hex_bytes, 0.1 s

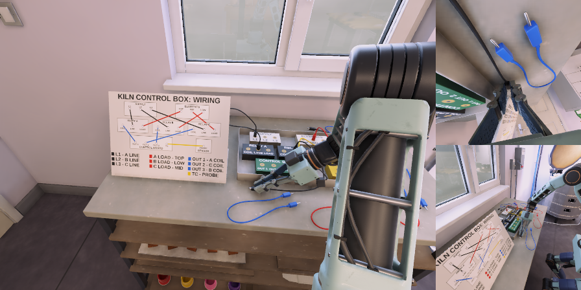R 145 564 471, -70 71 7, -10 -1 -99, 11. Base. Camera 588, 0 63 77, 100 0 0

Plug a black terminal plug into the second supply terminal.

7DC8007DD800800800FF7800800800
